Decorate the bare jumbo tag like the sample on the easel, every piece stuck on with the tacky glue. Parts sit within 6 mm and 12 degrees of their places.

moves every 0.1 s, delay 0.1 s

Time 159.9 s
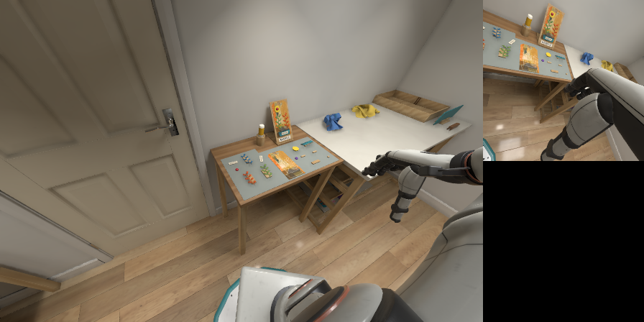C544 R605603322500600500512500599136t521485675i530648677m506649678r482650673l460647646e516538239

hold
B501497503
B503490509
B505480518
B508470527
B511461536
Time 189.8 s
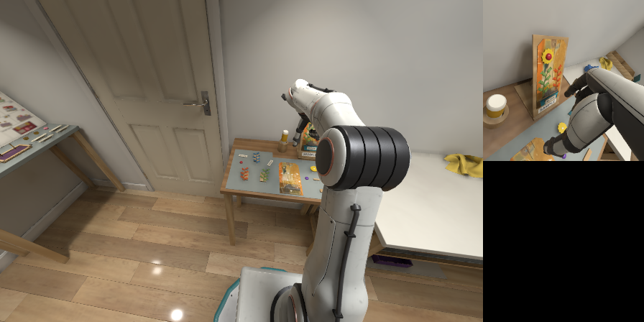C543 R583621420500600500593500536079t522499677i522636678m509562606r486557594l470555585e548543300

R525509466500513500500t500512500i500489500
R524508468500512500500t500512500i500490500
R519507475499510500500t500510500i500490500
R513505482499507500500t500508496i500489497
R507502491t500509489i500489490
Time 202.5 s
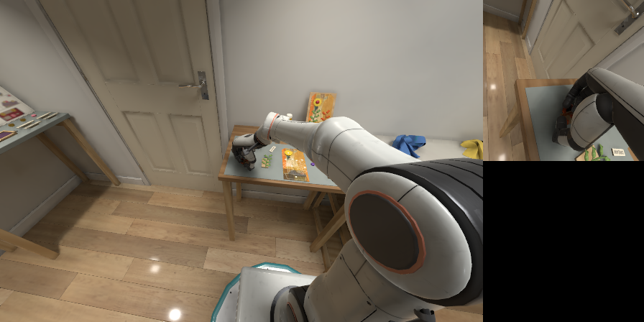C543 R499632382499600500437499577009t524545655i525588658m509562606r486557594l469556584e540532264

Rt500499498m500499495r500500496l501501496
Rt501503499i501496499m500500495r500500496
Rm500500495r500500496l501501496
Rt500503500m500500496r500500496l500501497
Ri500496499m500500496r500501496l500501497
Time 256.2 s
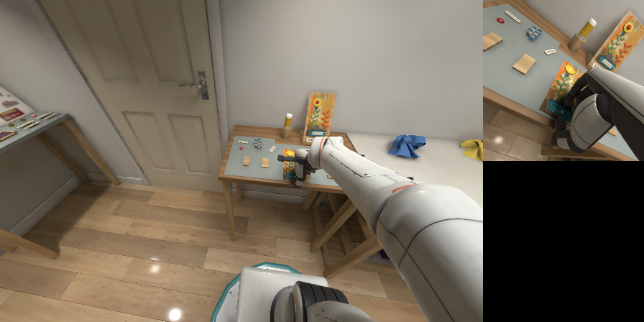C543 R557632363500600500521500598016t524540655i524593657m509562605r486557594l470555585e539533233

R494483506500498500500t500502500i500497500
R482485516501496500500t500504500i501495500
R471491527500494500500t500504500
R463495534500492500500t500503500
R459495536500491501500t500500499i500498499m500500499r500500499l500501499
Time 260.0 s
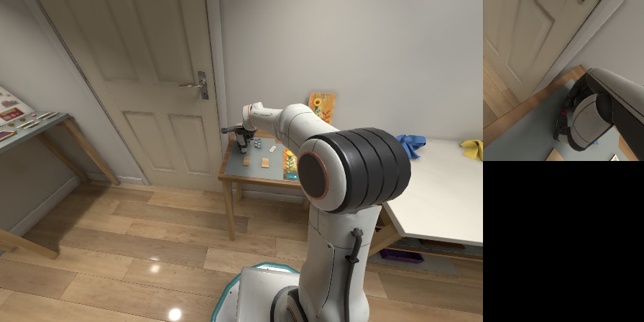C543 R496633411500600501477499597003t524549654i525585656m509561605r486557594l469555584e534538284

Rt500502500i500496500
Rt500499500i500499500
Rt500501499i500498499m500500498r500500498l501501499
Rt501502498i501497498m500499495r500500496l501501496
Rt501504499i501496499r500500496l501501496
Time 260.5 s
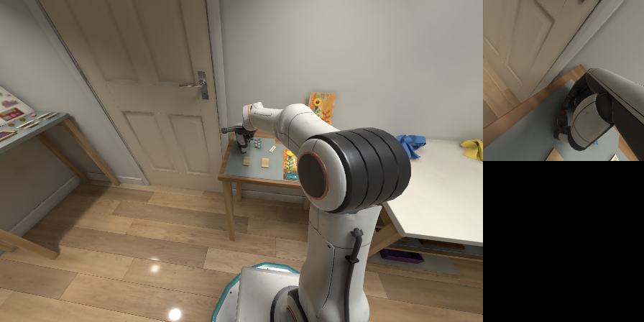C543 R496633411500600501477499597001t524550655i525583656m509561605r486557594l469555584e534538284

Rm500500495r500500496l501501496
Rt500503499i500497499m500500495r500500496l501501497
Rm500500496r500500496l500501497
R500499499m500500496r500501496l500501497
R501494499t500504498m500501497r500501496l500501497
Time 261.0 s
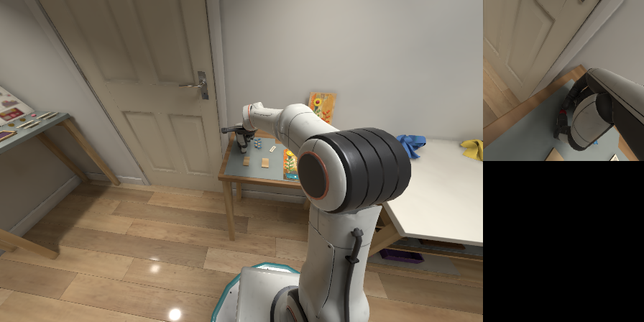C543 R496633411500600501477500597000t524550655i526583656m509561596r486557587l470557578e534538284

R501487499t500503499
R505483499t500502499i500498499m500502500r499502499
R511485498m500501501r499501501l500499501
R524489495m500500502l501499502
R536491493m500500502r500500502
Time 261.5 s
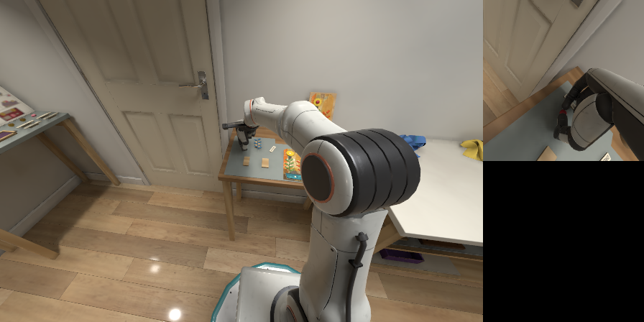C543 R499628411500600501477499597001t524550655i525583656m509563594r486559583l469558575e535537282

R546493491
R552494490
R554496490
R554498490m500500501
R554500490t501503499i501497499m499500500
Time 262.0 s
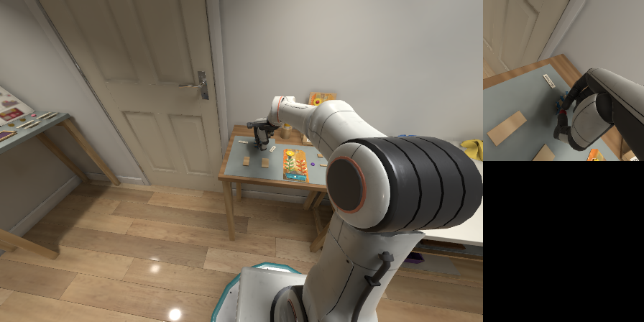C543 R523625407500600501477499597001t524550655i525583656m509563595r486559585l470557577e541534276

R553501490m500500499r500501499l500501499
R551502490t501504498i501496498m500500498r500501498
R548503491t500504498m500501497r500501497l500501498
R537503493
R525502495i500496499m500500498
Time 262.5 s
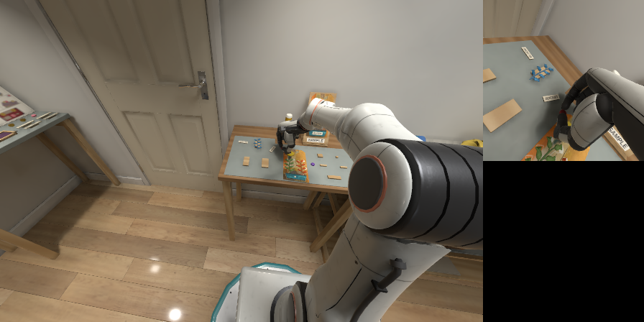C543 R551626403499600501477499597001t525550655i526583656m509563594r486560583l469558576e546534273

R513501497
Rt500503499i500497499m500499500
Rm500500502r500500501l501499501
Rm500500503r500499502l501499502
Rm500500503r500499502
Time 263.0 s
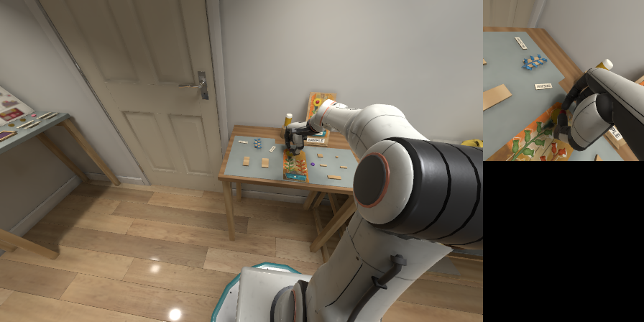C543 R558626402500600501477499597001t524550655i525583657m509563592r486560583l469558575e548534274

Rl500500502
hold
R499499499
hold
hold
hold
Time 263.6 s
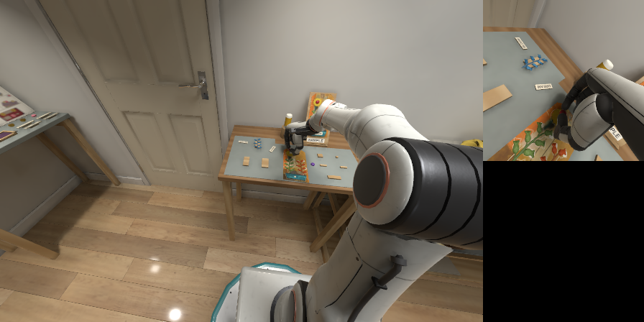C543 R557626402500600501477499597001t524550655i525583657m509562595r486559585l469558578e547534274

R501505500500501500500
R502511500
R501513499
R500509499t500502499i500498499m500500501r500500501
R500504499t500501500i500499500r500500501
Rt500499500i500501500m500500499r500500499
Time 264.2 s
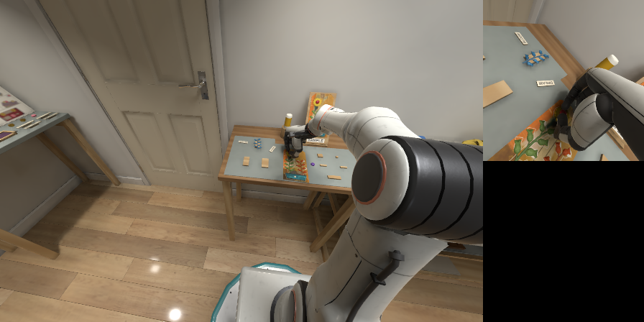C543 R558631402500600500478500597001t524550655i525583657m509562595r486559585l469558578e548534275

Rt500499500i500502500m500500499r500500499
Rt500498500i500503500
Rt500497500i499504501
Rt500493501i499507501m500500502r500500501l500500501
Rt500492501i498508501m500498505r500498504l500500502
Ri499507500m500500507r500497505
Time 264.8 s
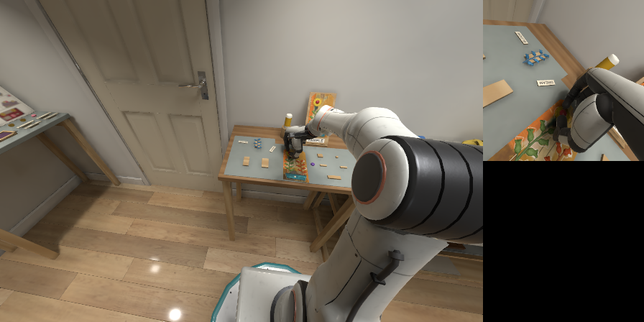C543 R558631402500600501478499597009t524545655i525588656m509562596r486559586l469557578e548534275

Rt500496499i499505500m500500507r500498504l500500502
R500499499t501496500i500502500m500501505r500500503l500500502
R500492499t501496500i500499500r500500502l500500502
R500486501r500501502l501500502
R499487508t500501500m500500501r500501502
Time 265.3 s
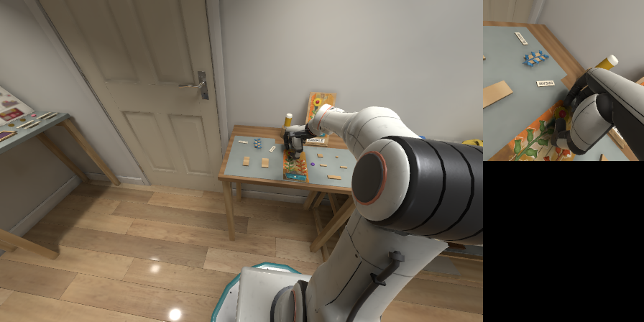C543 R558630402500600501478499597018t525539655i524593657m509562605r486556592l469557582e548534275

R498494514t499502500l501499501
R498500514t499503500l500499501
R499503509l500499501
R500504504l500499501
R500506501
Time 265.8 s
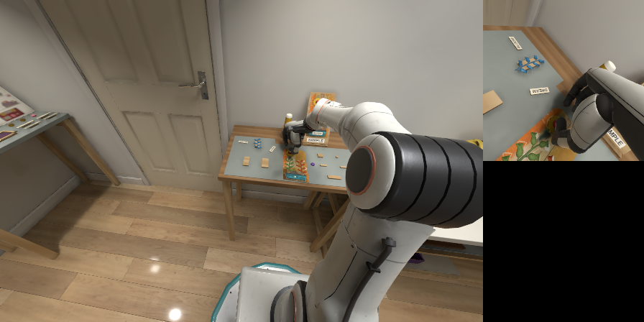C543 R557628408500600500478500597015t524541655i524593657m509562605r486557593l469556584e548536279

R500504499
Rl501500501
hold
Rt501499501
R501499499
R500492499
R496485500500501499500t500501500i500497500
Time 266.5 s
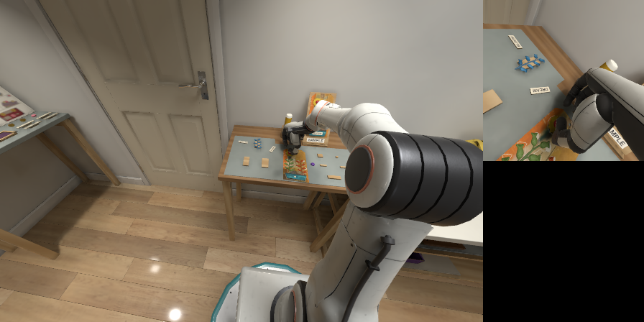C543 R557630408500600500478500597014t524542654i524593657m509562605r486557593l470556585e548536280

R485485504501504499500t500505500i501495500
R472491509500507500500i501495500
R461497512500509500500
R455498515500511500500t500499499i500498499m500500499l500500499
R453498515501511500500t500501498i500497498m500500496r499500496l500500496
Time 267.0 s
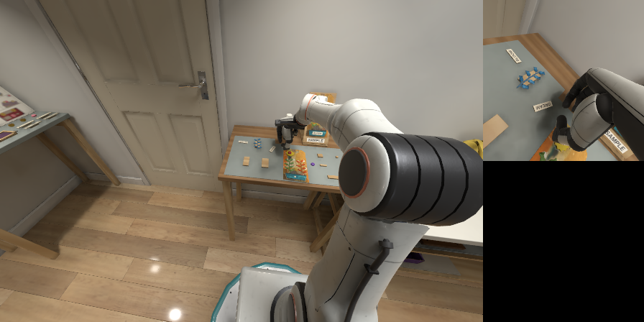C543 R546625412500600500487500599007t525546655i525588657m509562605r486557593l470556585e545535279

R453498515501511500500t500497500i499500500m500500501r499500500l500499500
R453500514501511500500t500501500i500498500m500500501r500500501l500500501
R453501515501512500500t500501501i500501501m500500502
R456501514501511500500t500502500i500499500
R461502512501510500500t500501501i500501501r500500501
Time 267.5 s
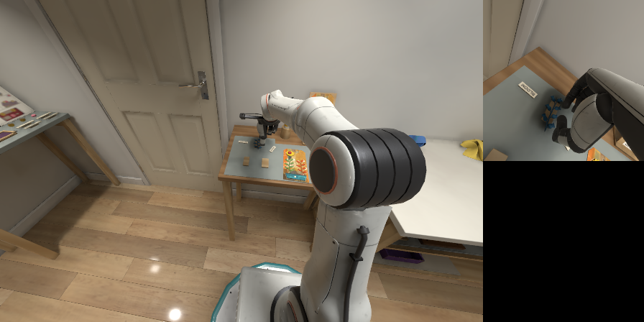C543 R521625420501600500509500600007t525546654i525586656m509561605r486557593l470556584e537538286

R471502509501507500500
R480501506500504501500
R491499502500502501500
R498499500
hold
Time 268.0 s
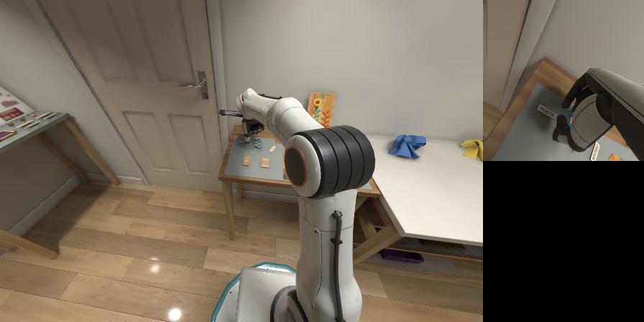C543 R507626424501600500521500598006t525547655i525587657m509561605r486557594l470556584e531542292

hold
R496499490500495500500
R492498482500491500500
R491497479501490501500
R492499482500491501500
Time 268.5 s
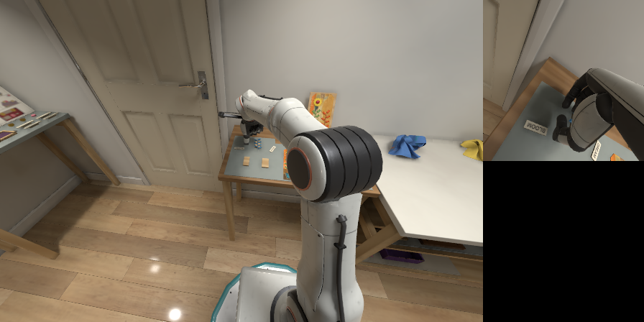C543 R504626420501600500514499599006t525547655i525587657m509561605r486557594l470556584e532540289

R495499490500494500500
R499499497
hold
hold
R494501494499500501500
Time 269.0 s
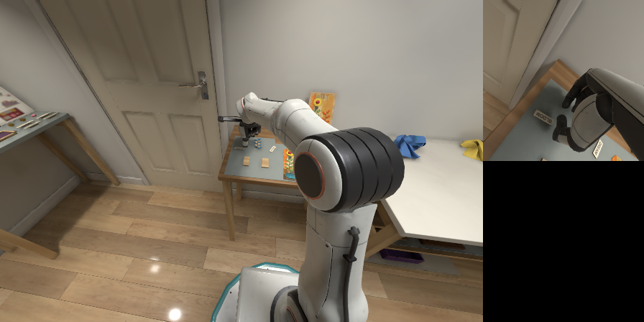C543 R502626416501600501505499600006t525547655i525587657m509561605r486557594l470556584e533538285

R487505490
R483508488
R485509490500499501500
R490510493
R497511497
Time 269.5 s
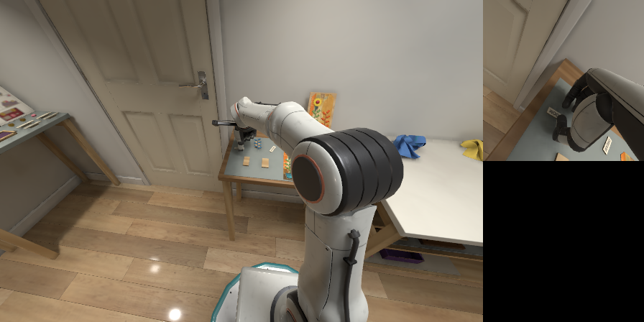C543 R496630412500600500504500600006t525547655i525587657m509561605r486557594l470556584e532538284

R500507498
hold
hold
Rt500503500i500497500
Rt499505500i500494500
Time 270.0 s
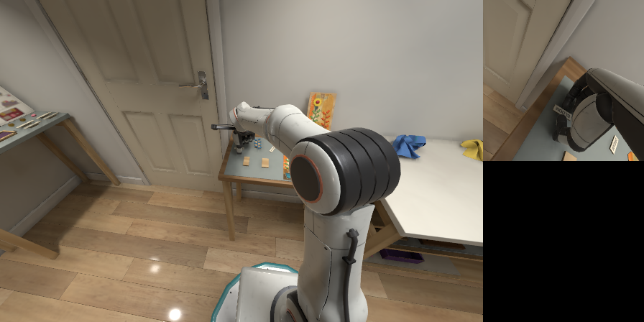C543 R495633411499600500504500600006t525547655i525587657m509561605r486557594l470556584e531538284

hold
Rt500504500i501494500
Ri501494500
Rt500500499i500498499
Rt501502497i501497497m500500497r500500497l501500498
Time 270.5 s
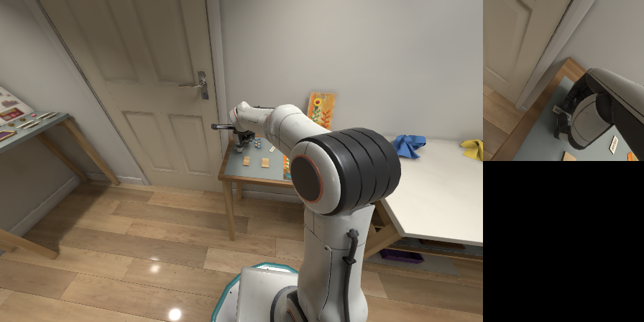C543 R495633411499600500504500600000t524551656i526581658m509561605r486557594l470556584e531538284

Rt501503497i501497497m500499495r500500496l501501496
Rt501505498i501495498m500500495r500500496
Rm500500495r500500496l501501496
Rm500500495r500500496l500501497
Rm500500496r500500496l500501497
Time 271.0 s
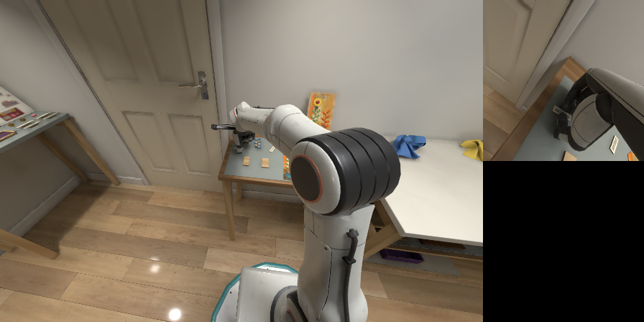C543 R495633411499600500504500600000t524550655i526580657m509561598r486557588l470557579e531538284

Rm500500496r500501496l500501497
hold
Rm500501497r499501497l500501497
hold
Rm500502499r499502498l500500499
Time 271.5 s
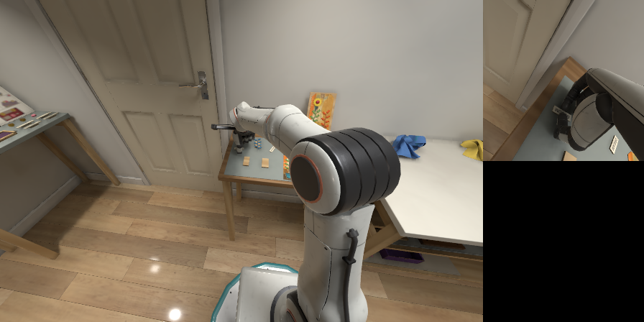C543 R495633411499600500504500600000t524550655i526580657m509562592r486558583l469559574e531538284

R502499499
hold
hold
hold
R500494499
R501489499
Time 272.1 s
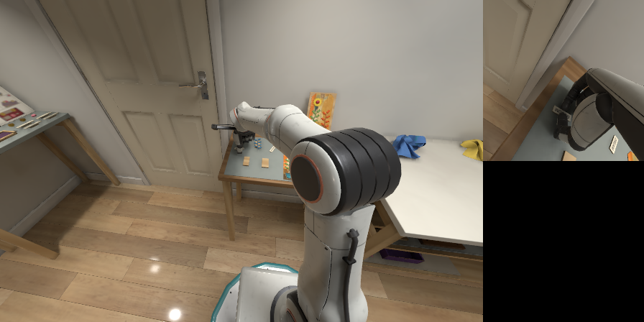C543 R495633411499600500504500600000t524550655i526580657m509564592r485560581l469559574e531538284

R501487499500501500500
R502488498500503500500
R505491496500507500500
R508493493500512500500
R512496489500518500500
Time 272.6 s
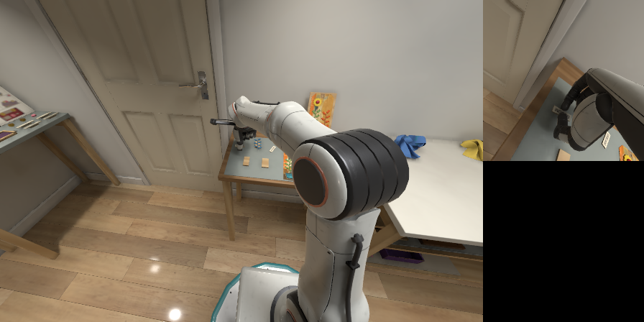C543 R496627410499600500512500599000t524550655i526580657m509564592r485560581l469559574e532537282

R516497486500524499500
R519497484500528499500
R519497483499530499500
R520497483499530499500
R520498483499530499500
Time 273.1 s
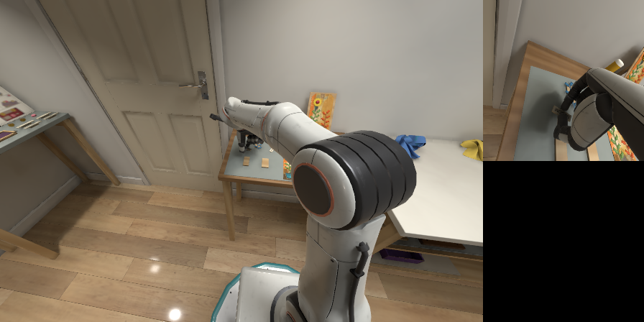C543 R505626403499600501557500582000t524550655i526580657m509564592r485560581l469559574e531536279

R519498483499529499500
R519498484498530499500
R520498484498530499500
R520500483498530499500
R520500483499530499500
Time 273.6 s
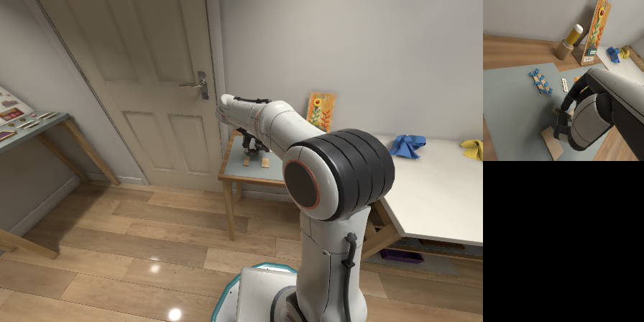C543 R516625394499600501592501540000t524550655i526580657m509564592r485560581l469559574e529538283

R520500483499530499500
R520500483498530499500
R520500483498530499500
R520500483498529500500
R520501483498529500500
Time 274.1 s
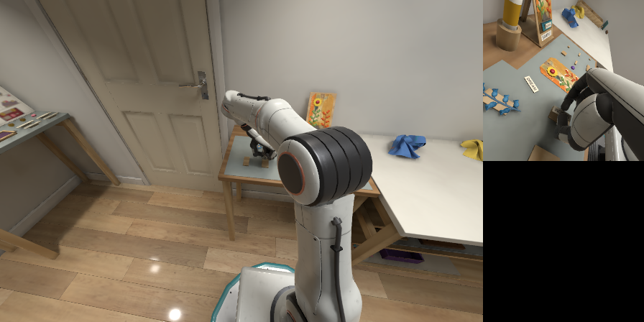C543 R526625386500600501599500485000t524550655i526580657m509564592r485560581l469559574e528540289

R520501483499530500500
R519501484499530500500
R520500483498531500500
R520500483498530500500
R520501483499529500500
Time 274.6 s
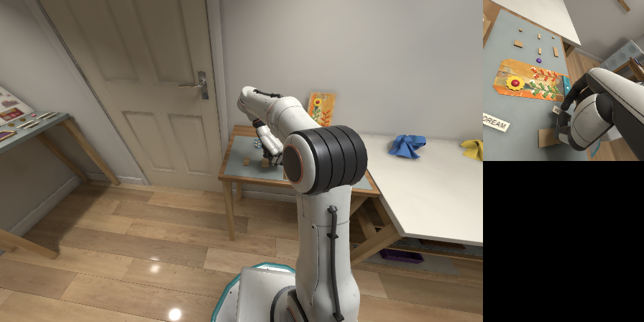C543 R536625377500600500576500435000t524550655i526580657m509564592r485560581l469559574e531543295

R520502483499530500500
R520501482499530500500
R520501482499530500500
R520501483499530501500
R519501483499529501500
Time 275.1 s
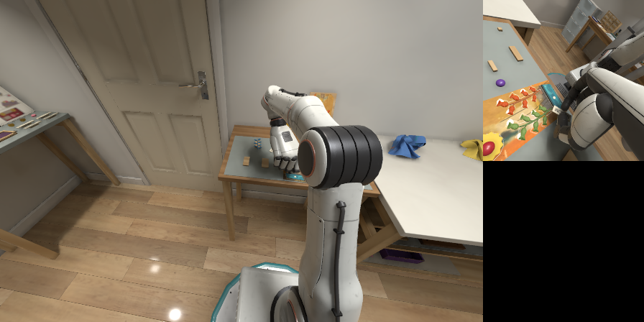C543 R546626368500600500529500404000t524550655i526580657m509564592r485560581l469559574e538544297

R518501483499528500500
R517501485499525500500
R514500488500520500500
R509500491500513501500
R504499495500507500500
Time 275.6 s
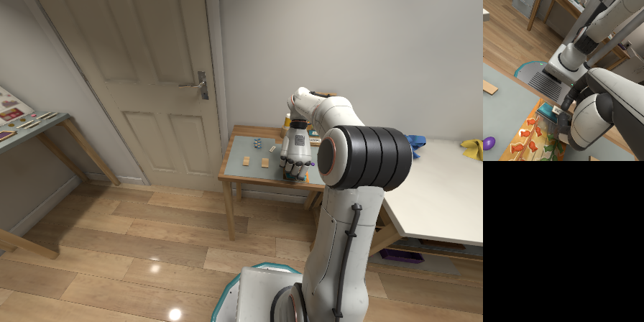C543 R555627361500600499484499401000t524550655i526580657m509564592r485560581l469559574e546542295

R502499499500502500500
hold
R500500499
R500501499
R501505501
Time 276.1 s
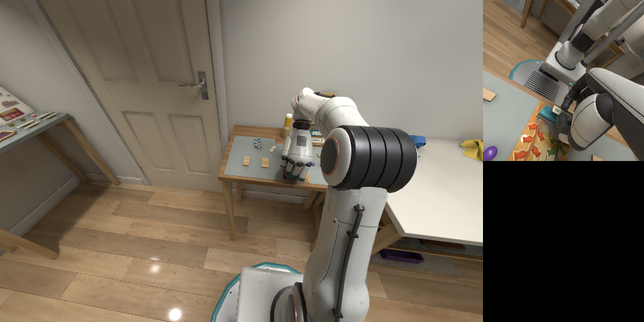C543 R556627361499600499480499402000t524550655i526580657m509564592r485560581l469559574e547542294

R502509503500500499500
R501510502
R500509500501500500500t501503499i500497498
R500505499t500501499i500499499
Rt500499500i500501500
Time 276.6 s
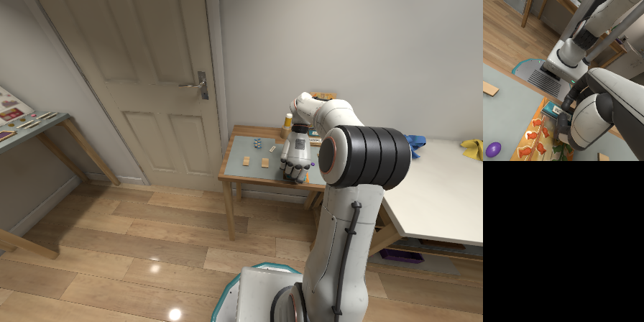C543 R556631362500600500480500402001t525550655i526580657m509564592r485560581l469559574e547543296

Rt500499500i500502501
Rt500498500i500503501
Rt500497500i500504501
Rt500494500i499509501m500499502r500499502l500499502
Rt500496500i498510501m500499507l501498505
Ri498509501m499500508r501496505l500499505
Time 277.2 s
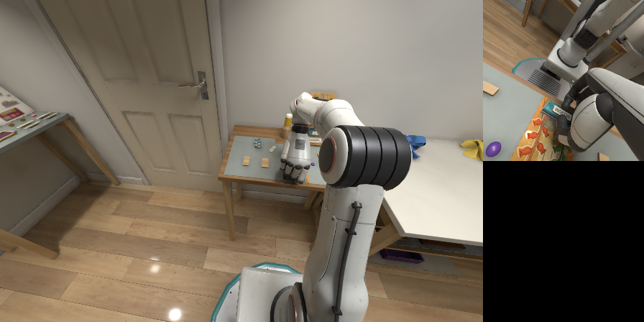C543 R556631362500600500480500402006t524546655i526584656m509563592r486559582l469558575e547543296

Ri499501499m499500508r500499508l500500504
R501499499t500498500i500500499m500499506l500500504
R501494499t500497500m500500503r500501505
R500490498i500499500m500500503r500500503l501500502
R498491492t500499500r500500502l501500502
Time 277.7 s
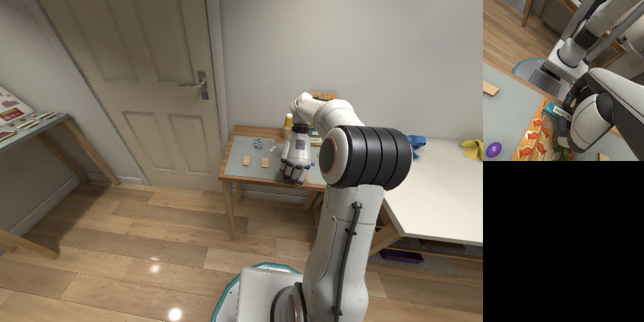C543 R556631362500600500480500402013t524543655i525591657m509562603r486557591l469557582e547543296

R497495486t500501500l501499501
R498499486t500501500l501499501
R499503490
R499506495l500499501
R500507498
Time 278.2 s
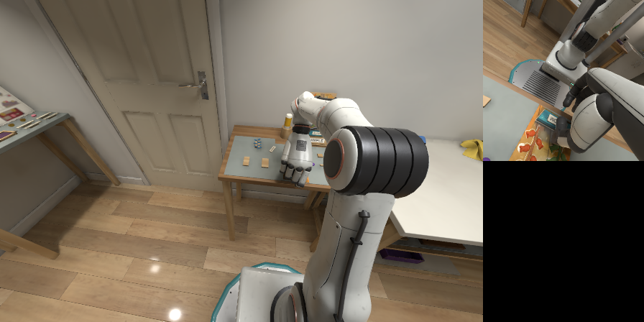C543 R555629357500600500480500402013t524543655i525591657m509562605r486557593l470556584e546540291

R500504499
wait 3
R501502499
R501503499t500499502
Rt500499502
hold
R500503499
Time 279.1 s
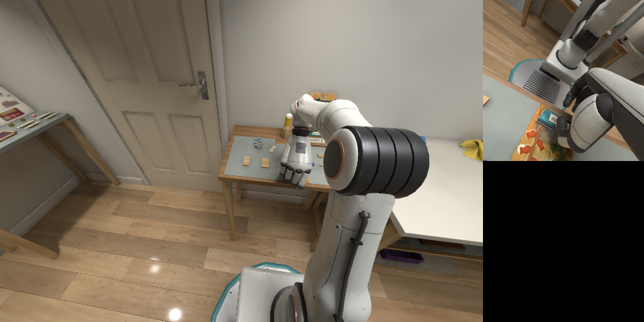C543 R555631357500600500480500402012t524543654i525591657m509562605r486557594l469555584e546540291

hold
R500501499t500498503
R500494498
R500485498499498500500t500494503i499503500
R500479495499493500500t500490500i499508500
R499478492500487500500t498487505i498513506
R499480490500484500500t495487512i497515516
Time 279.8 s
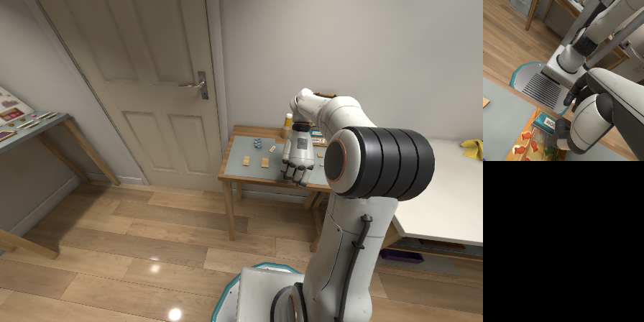C543 R555624355500600500488500401023t524535657i524597657m509562605r486557593l469555584e546539289

R499482489499483500500t498487518i499511518
R499483489499482499500t502490514
R499482488499481499500t501495507i500504505
R498482488499481499500t500497502
R499483489500482500500t501500500
